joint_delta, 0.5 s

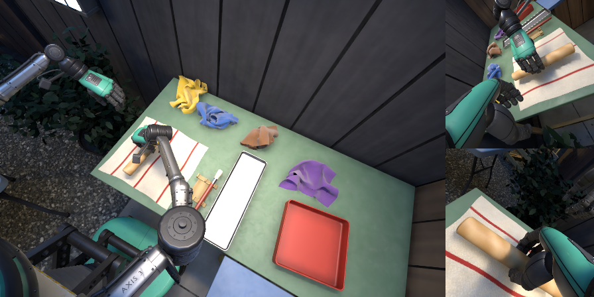R joints 73 22 -91 70 -78 47 129, 504 32 808, 0 0 -100, 5 100 0, 34, tips 16 23 124, 21 72 125, 4 73 125, -13 72 122, -28 70 110. L joints 55 35 -37 66 84 -84 -66, 567 216 900, -1 0 -100, -16 99 0, 46, tips 15 -16 124, 21 -77 125, 4 -77 125, -12 -78 122, -27 -80 109. Torso joints 285. Base. Camera 307 -365 1560, 41 15 -90, 45 -89 5

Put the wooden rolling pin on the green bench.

R488485499478499490487485t500518495i500488497m499495499r500496499l500500500 L500500500500500500500499t500500500i500500500m500500500r500500500l500500500
